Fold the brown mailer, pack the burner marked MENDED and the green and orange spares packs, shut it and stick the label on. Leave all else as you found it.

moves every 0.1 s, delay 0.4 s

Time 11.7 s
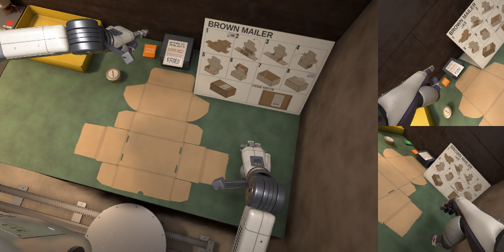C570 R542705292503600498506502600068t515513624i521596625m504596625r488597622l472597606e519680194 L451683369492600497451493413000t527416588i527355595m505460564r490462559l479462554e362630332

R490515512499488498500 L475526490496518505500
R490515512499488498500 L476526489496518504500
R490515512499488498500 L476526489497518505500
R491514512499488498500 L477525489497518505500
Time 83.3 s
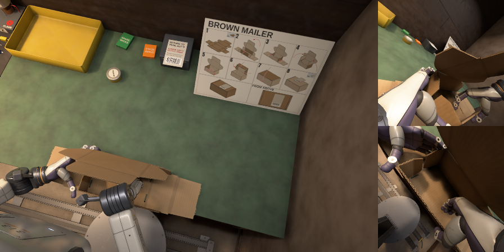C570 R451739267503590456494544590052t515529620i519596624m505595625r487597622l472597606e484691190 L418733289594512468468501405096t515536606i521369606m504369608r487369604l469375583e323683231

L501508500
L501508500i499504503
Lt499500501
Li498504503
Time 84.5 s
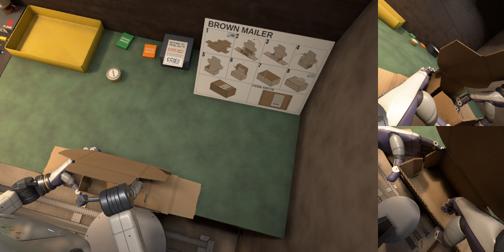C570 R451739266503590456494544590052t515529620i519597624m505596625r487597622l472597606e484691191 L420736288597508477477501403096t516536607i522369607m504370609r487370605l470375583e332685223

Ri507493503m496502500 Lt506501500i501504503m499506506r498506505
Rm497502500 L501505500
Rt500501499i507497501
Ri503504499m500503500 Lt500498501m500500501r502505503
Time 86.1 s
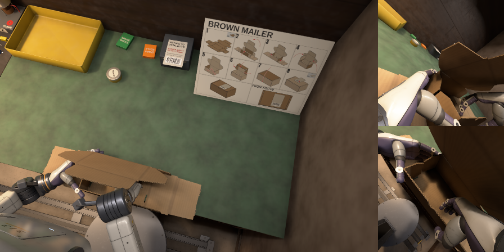C570 R451734265502592461496539592054t515528620i524596626m504598624r487599622l472598606e484689186 L419736289597508478478501402096t534529615i525373612m505374622r486375614l470375584e332685222

R499489505518500500500r500495500
R499489505518501500500
R499489505518501500500e507482478
R499489506518500500500e504483481
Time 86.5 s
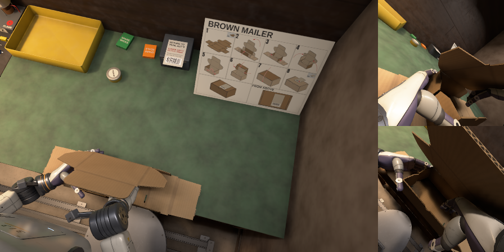C570 R450726266500598481499519598084t515500625i521598626m504600626r487602622l472599605e486684177 L419736289597508478478501402096t534528615i525373612m505374622r486375614l470375584e332685222

R498487512516501500500e497491489
R497486518513501499500
R496485525511502499500
R496484528510502500500
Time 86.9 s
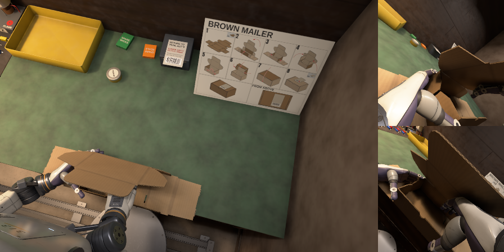C570 R450721269500600507500493600083t515498625i521596626m504596625r487597622l472597606e489676168 L419736289597508478478501402096t534528615i525373612m505374622r486375614l470375584e332685222

R496484529509502500500
R497485528507501500500
R497488526504501500500m499502500
R498491525
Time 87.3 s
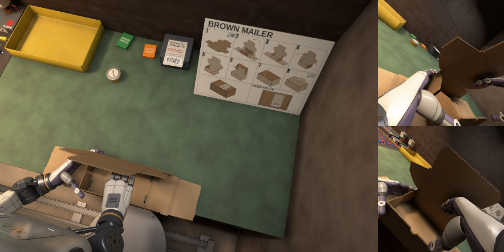C570 R448715276501596527501473596083t515498625i521596626m504596625r487597622l472597606e486675166 L419736289597508478478501403096t534529615i525373612m505374622r486375614l470375584e332685222

R499495523m500501500e500516524
R500499520e509515526
R501501519r500502500e515514526
R502501517e511511522
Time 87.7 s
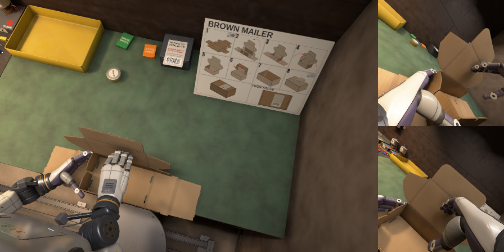C570 R447708288501593537504463593083t515498625i521596626m504596625r487596622l472597606e481681173 L419736289597508478478501403096t534529615i525373612m505374622r486375614l470375584e332685222

R502501511r500502499
Rr500502499
hold
Rr500502500
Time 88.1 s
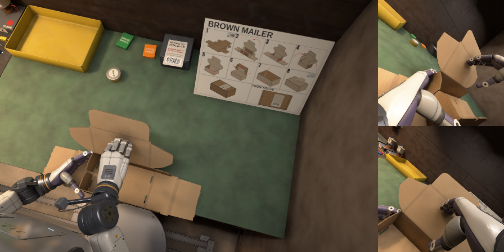C570 R446707297502593537504463593084t515498625i521596626m504597625r487596622l472597606e483688184 L419736289597508478478501402096t534529615i525373612m505374622r486375614l470375584e332685222

hold
hold
R500501502r500501500
hold
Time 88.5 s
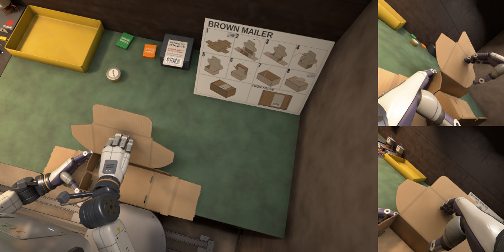C570 R446707299502593537504463593084t515498625i521596626m504597625r487597621l472597606e484689187 L419736289597508478478501403096t534529615i525373612m505374622r486375614l470375584e332685222

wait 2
R502502505
R504504506r501500500
R504505492
R503507474r500500501
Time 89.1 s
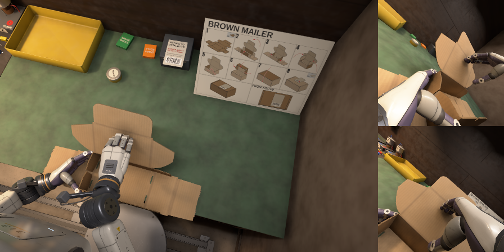C570 R446707300502593537504463593084t515498625i521596626m504597625r487598621l472597606e484689187 L419736289597508478478501403096t534529615i525373612m505374622r486375614l470375584e332685222

R505508463499499500500r499500500
R509510462497497500500
R515514464494496500500r499499500
R520517467490495500500
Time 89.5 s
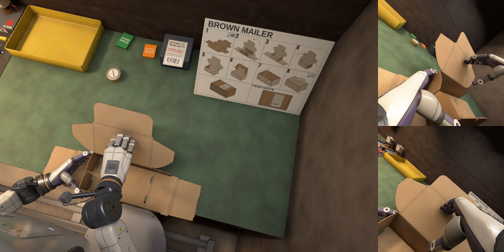C570 R448709298502593537504463593084t515498625i521596626m504597625r488598621l472597606e485689187 L419736289597508478478501403096t534529615i525373612m505374622r486375614l470375584e332685222

R525516472487495500500e546481496
R529513479484496500500e548486508
R532512485483497499500e546489516
R533512488482497499500
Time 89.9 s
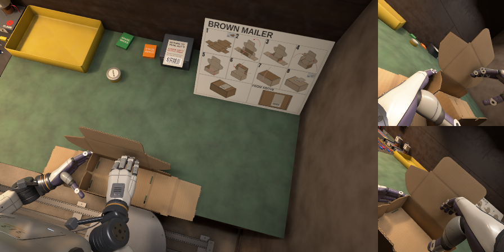C570 R452714282500595531499469595084t515498625i521596626m504597625r487597622l472597606e493679172 L420736289597508478478501403096t534529615i525373612m505374622r486375614l470375584e332685222

R533511489481497499500
R534511489481497499500
R534511490484494498500
R534510492487490498500
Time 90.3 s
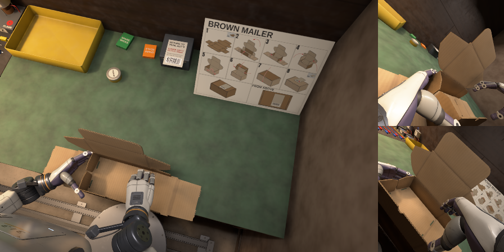C570 R465720272500600509494491599084t515498625i521596626m504597625r487597622l472597606e512672174 L420736289597508478478501403096t534529615i525373612m505374622r486375614l470375584e332685222

R535509494490487498500
R536508496492485499500
R536508497493483499500
R535507498493483499500
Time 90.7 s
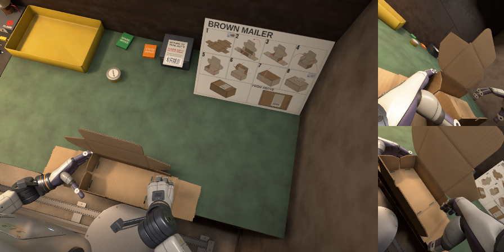C570 R480724266503599485486516598084t515498625i521596626m504597625r487597622l472597606e529665183 L420736289597508478477501403096t534529615i525373612m505374622r486375614l470375584e332685222

R530507500496482499500
R525507502499482500500
R520507504500482501500
R518507505501482501500
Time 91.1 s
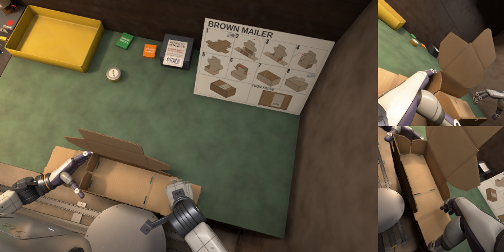C570 R495727264510596475465527590084t515498625i521596626m504597625r487597622l472597606e546650192 L420736289597508478477501403096t534529615i525373612m505374622r486375614l470375584e332685222

R517507505501482501500
R518506505501482501500
R518506506502481501500
R517506506502482501500
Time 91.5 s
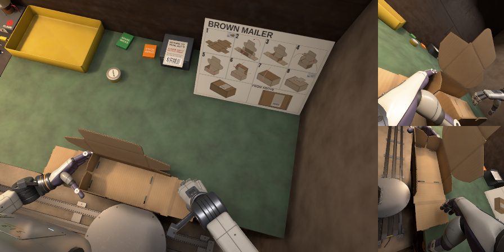C570 R505730265517596476443529577084t515498625i521596626m504597625r487597622l472597606e553640199 L420736289597508478477501403096t534529615i525373612m505374622r486375614l470375584e332685222

R510504503501489501500
R504502502
hold
hold
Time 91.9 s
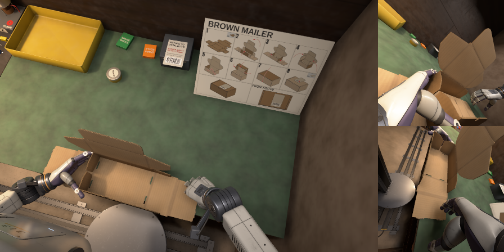C570 R513733268521596484424526559084t515498625i521596626m504597625r487597622l472597606e555636202 L420736289597508478477501403096t534529615i525373612m505374622r486375614l470375584e332685222

Rt500508500i499499501m500493500r500493500l500495503
Rt500523500i501516495m500486500r500484500l498485504
Rt499532500i502516495m499490502r498486501l497485504
Rt501535497i503515495m499484498r498484499l498485503
Rt504536490i503514494m500484497r499484498l499485501
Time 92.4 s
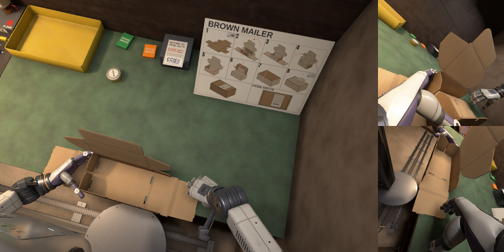C570 R515733268521597486420526554084t515498625i521596626m504597625r487597622l472597606e555636203 L420736289597508477477501403096t534529615i525373612m505374622r486375614l470375584e332685222

Rt507536483i502513493m501484496r501485497l500485500
Rt507532480m501485495r502485496l502486499
Rt507528476i501507495m501486494r502486495l504487498
Rt506522478i501509493m501486493r502486494l505488497
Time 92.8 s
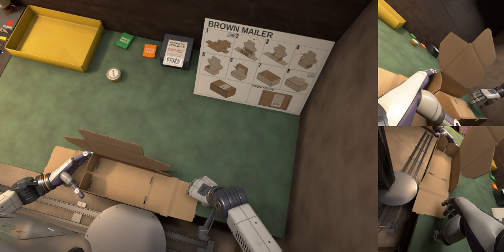C570 R515733268521597486420526554054t514528625i523612621m503583626r485580622l469581610e555636203 L420736289597508477477501403096t534529615i525373612m505374622r486375614l470375584e332685222

Rt504514484i501510492m501487492r502487493l505488496
Ri501509492m500488492r502487492l505488495
Ri501509491m500489491r501488492l504489494
Rt503500499i501509491m500489490r501489491l503489494 Li501496497m500491496r499493496
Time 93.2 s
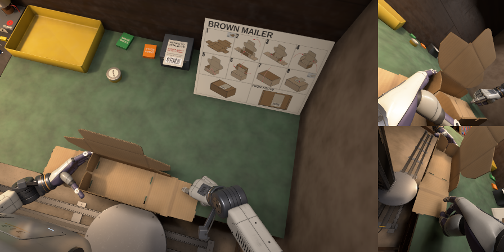C570 R515733268521597486420526554008t522570603i525625614m504562619r487560617l471562610e555637203 L420736289597508477477501403096t534529615i525373612m505374622r486375614l470375584e332685222

Rt504500500i501507493m500490490r501490490l504489493 Li501493494m500487493r498488491
Rt504500500m500491489r501491490l506490493 Li502493493m500485490r498486489
Rt504500500m500492489r501492489l508491492 Li502494494m500492494r499491493
Rt504500500m500493489r501492489l509494492 Lt502499500i501499498m500500501r500502501
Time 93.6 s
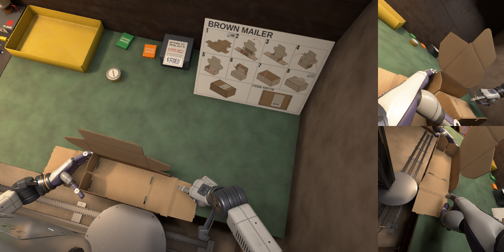C570 R515733268521597486420526554000t527583587i526637604m505546609r490543608l477548604e555637203 L420736289597508477477501403096t534529615i525373612m505374622r486375614l470375584e332685223

Rm500494488r501493489l507495492 Lt505499499i500504504m500505504r501507506l498501501
Rt498499500m500496490r501494489l505497494 Lt507499500i499506507
Rt495500500m500499492r501497491l504499495
Rt495500500m500501494r500499493l504500496
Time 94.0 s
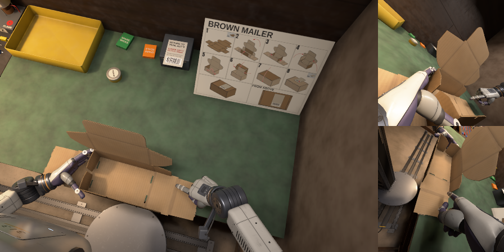C570 R515734268521597486420526555000t531584587i527644597m505534596r491531595l479534596e555636203 L420736288597508476476502403096t534527616i527365604m505359613r484361604l469375583e332685223

Rt496500500m500501495r500500494l504500496 Lm500502502r500501501
Rt497500500m500502495r500501495l503500496 Lm501503502
Rm500502496r500501495l503500496 Lt504500499i501504504m501502501
Rm500502496r499501495l503500496 Lt506500499
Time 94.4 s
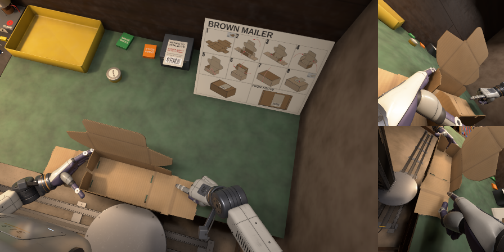C570 R515733268521597486420526555000t531583587i527644597m505528582r492524583l482528588e555636203 L420736288597508476476502403096t538526616i526365606m505363616r485368609l470376584e332685223

Rm500502496r499501495l503500495 Lt496502499i498505504
Rm500503496r499502495 Lt483505499i497506505m500501501
Rm500503496r499502496l502500496 Lt481507497
Rm500503497r499502496l502500496 Lt483503499i499503503m500499500
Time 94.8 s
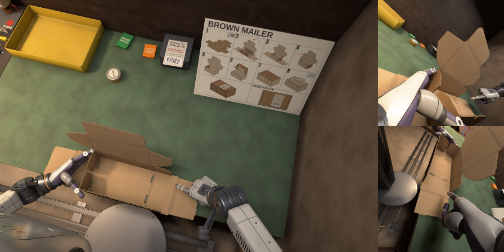C570 R515733268521597486420526554000t527583587i527644597m505530576r492525576l483528583e555636203 L420736288597508477477502403096t540527615i526365607m505365617r485368610l469376584e332686223

Rm500503497r499502496l502500496 Lt486500500
Rm500503497r500503496l502500496 Lt490498501
Rm500503497r500503497l502501496 Lt495498501
Rm500503497r500503497l501501496
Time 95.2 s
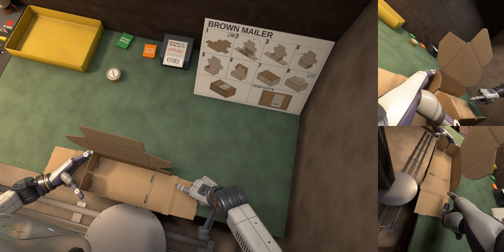C570 R515733268521597486420526554000t527583587i527644597m505534571r492528570l483527579e555636203 L420736289597507477477502403096t529531614i525368609m505366618r485369610l469376584e332686223

Rm500503497r499503497l501501496
Rr499503497l501501496
Rr499503497l501501496
Rr499503497l501501496
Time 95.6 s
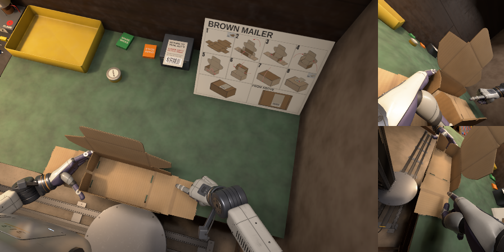C570 R515734268521597486420526555000t527583587i527644597m505538567r491531565l483527574e555637203 L420736288597508477477502403096t518532613i525367609m506364618r485369610l469376584e332685223

Rl500501496
Rr500502499l500502497 Lt498496503i500500501m499495495r499496497
Rr500501500l500502497 Lt498494504
Rl500502497 Lt502495504
Rl500502496 Lt505497502i500502502
Lt506501500l497500500
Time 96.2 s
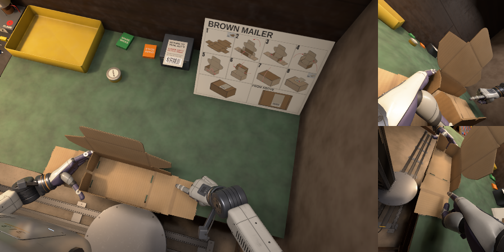C570 R515733268521597486420526555000t527583587i527644597m505541564r490537559l482529566e555637203 L420736288597508477476502403096t519532613i525367608m506364617r485369610l469376584e332685223

Rl500502497 Lt505504498i499502501
Rl500502497
Rl500502497
Rl500502497 Lt503500500i500502502
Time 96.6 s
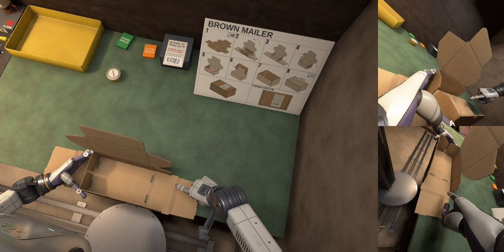C570 R515733268521597486420526555000t527583587i527644597m505541564r490538559l481532562e555637203 L420736288597508476476502403096t520526617i525366607m505360613r484365607l469376584e332686223

Rl500502497 Lt505500500i500505505
Rl500502497 Lt506500500
Rl499503498
Rl499502498 Li500506505
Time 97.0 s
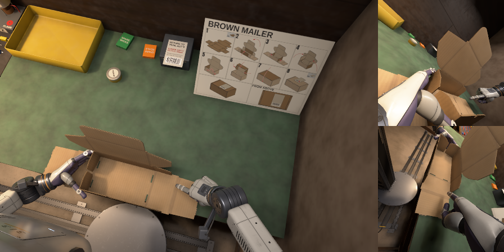C570 R515734268521597486420526555000t527583587i527644597m505541564r490538559l480534559e555636203 L420736288597508476476502403096t523526618i525367607m505360613r484365607l469376584e332686223

Lt503502499i500507505
Lt496502499i500502501m500498499r500499499
Lt487504497i500496496
Lt488506495i500495494
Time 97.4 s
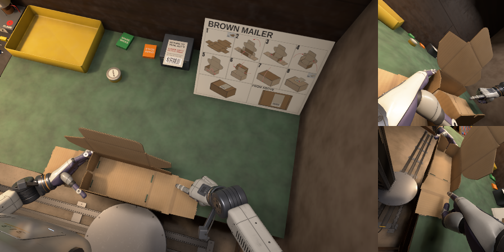C570 R515733268521597486420526555000t527583587i527644597m505541564r490538559l479537555e555636203 L420736288597508476476502403096t525525618i525367608m505360613r484365607l469376584e332686223

Lt489504496i501493493
Lt488500498
Lt489497501i501501501
Lt492497501i501505505
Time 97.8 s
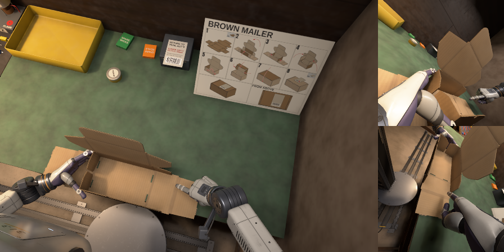C570 R515733268521597486420526555000t527583587i527644597m505541564r490538559l479537554e555636203 L420736288597508476476502403096t519528616i525366606m505358612r484364607l469376584e332686223

Lt494497501
hold
hold
R504501514500492500500
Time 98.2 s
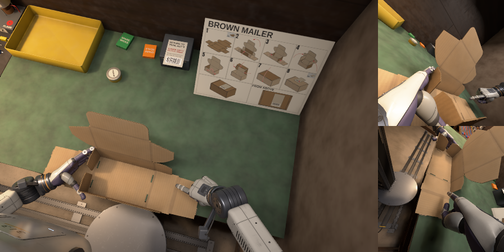C570 R515734268521597486420526555000t527583587i527644597m505541564r490538559l479537554e555636203 L420736288597508476476502403096t507530613i525360601m505357612r484364607l469376584e332685223

R507502528500485500500
R508503535500482500500
R507504536499481500500
R504505536500481500500
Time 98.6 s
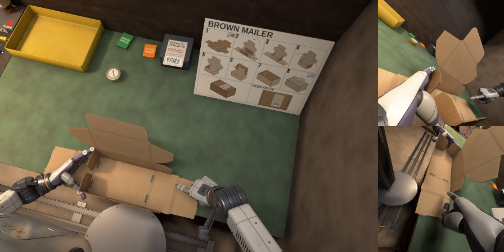C570 R515734269521597486419526553000t527583587i527644597m505541564r490538559l479537554e555637203 L420736288597508476476502403096t505530613i526362602m505357612r484364607l469376584e332685223

R500507536500482500500
R497508534500483499500
R494509531500485499500
R487512522500491500500
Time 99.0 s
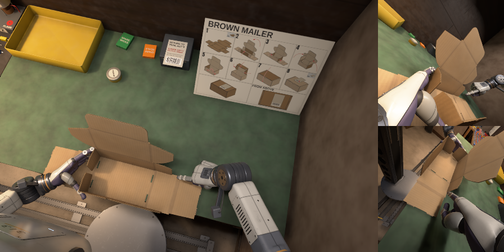C570 R518735283524597492408526530000t527583587i527644597m505541564r490538559l479537554e552649210 L420736288597508476476502403096t505530613i526362603m505357612r484364607l469376584e332685223

R480515511
R481512497500503500500
R486507485500506500500
R491503476500508500500
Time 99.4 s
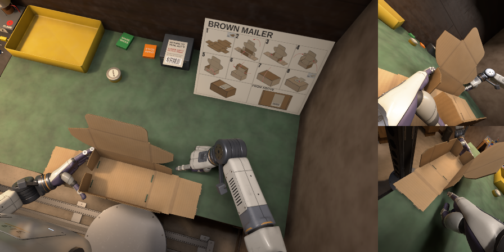C570 R516738297526597498404526508000t527583587i527644597m505541564r490538559l479537554e546660224 L420736288597508476476501403096t505530613i526362603m505357612r484364607l469376584e332685223

R492500472500510500500
R490498471500511500500i500502496
R486498472500511500500i502504494
R482499474500512500500i504504494
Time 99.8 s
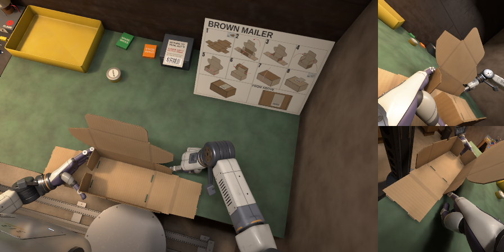C570 R509743294526597496404526512000t527583587i527644597m505541564r490538559l479537554e543664224 L420736288597508476476501403096t505530613i526362603m505357612r484364607l469376584e332685223

R478499477500514500500i506502496
R474499481500515501500i507500500
R471499486500515501500i506497504
R470500492500515500500i502496506
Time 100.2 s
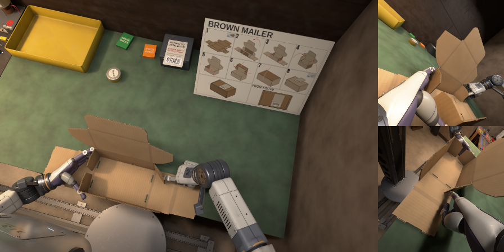C570 R504742282525597493408526528000t527583587i525645594m505541564r490538559l479537554e546660214 L420736288597508476476502403096t505530613i526362603m505357612r484364607l469376584e332685223

R469500497500516500500i497495507
R469501504500517500500i493496505
R472501509500517500500i490498501
R478502513499515500500i489505493
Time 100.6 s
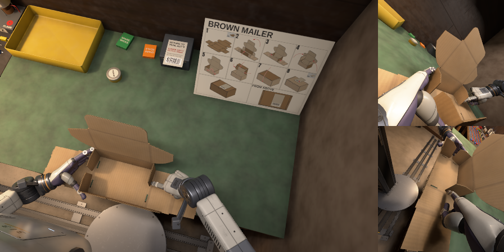C570 R493741274522597488416525548000t527583587i531644596m505541564r490538559l479537554e545659207 L420736288597508476476502403096t505530613i526362603m505357612r484364607l469376584e332685223

R485502515499512500500i491504493
R492501512500507500500i497507491
R499500504i506508489
R508499494500494500500i513507491 Lt491498499
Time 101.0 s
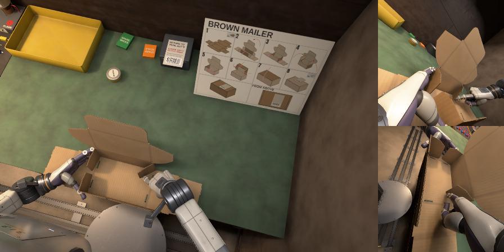C570 R481742274518597482430526567000t527583587i524638603m505541564r490538559l479537554e536669203 L420736288597508476476502403096t505530613i526362603m505357612r484364607l469376584e332685223

R516499487500487500500i512503497 Lt487496498
R524499487500484500500i511495506 Lt486496498
R527500491500483500500i506495506
R530500498500483500500i497495507 Lt497497501
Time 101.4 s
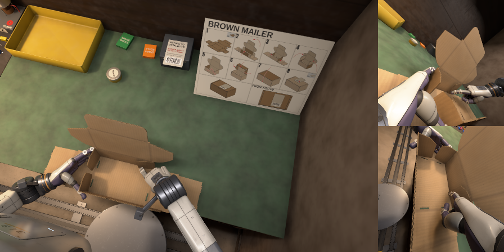C570 R478742277517597481435526572000t527583587i523646593m505541564r490538559l479537554e531674204 L420736288597508477477502403096t504529613i526362602m505357612r484364607l469375584e332685223

R532500504500484500500i492499502e516481508
R532500511500484500500i492501500
R528501514499485500500
R518501511499490500500
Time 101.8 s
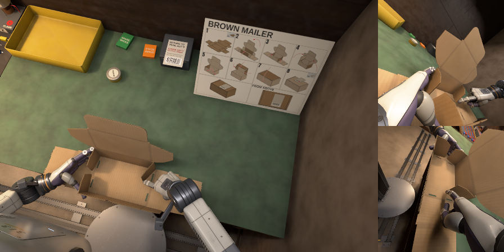C570 R488742273522597486420526555000t527583587i536643596m505541564r490538559l479537554e541664204 L420736288597508477476502403096t492528610i526362602m505357612r484364607l469375584e332685223

hold
hold
hold
hold
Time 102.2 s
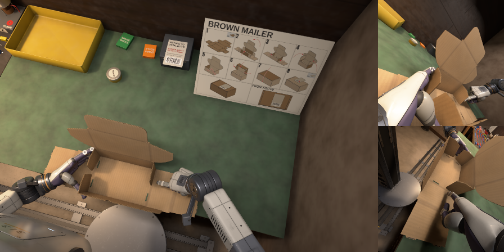C570 R501742277524597491410526536000t527583587i527643597m505541564r490538559l479537554e546658209 L420736288597508477476502403096t492528610i526362602m505357612r484364607l469375584e332685223

R515498491
R528495480500501500500
R522496468500502500500
R507499459500502500500
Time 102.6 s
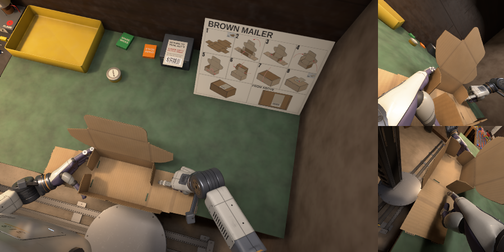C570 R501742278524597491410526534000t527583587i527644597m505541564r490538559l479537554e547658210 L420736288597508477476502403096t492528610i526362602m505357612r484364607l469375584e332685223

R497500453500502500500
R492501454500502500500
R484503463
R478504476
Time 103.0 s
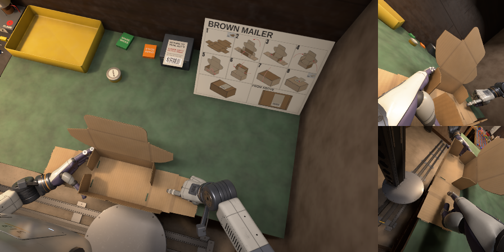C570 R509740268524597490410526536000t527583587i527644597m505541564r490538559l479537554e551648205 L420736288597508477476502403096t492528610i526362602m505357612r484364607l469375584e332685223

R479503491
R484502504
R494499518500498500500
R501497528500496500500
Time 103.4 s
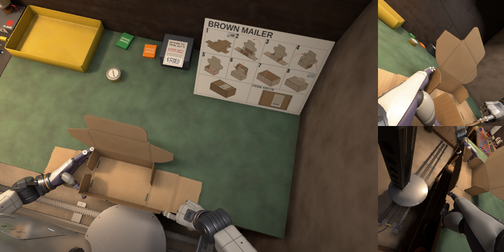C570 R505741250524597490411526538000t527583587i527644597m505541564r490538559l479537554e554636200 L420736288597508477476502403096t492528610i526362602m505357612r484364607l469375584e332685223

R502496533499495500500
R496496534499495500500i498500500
R488497533500494500500i496500500
R482498529501494500500i493501498
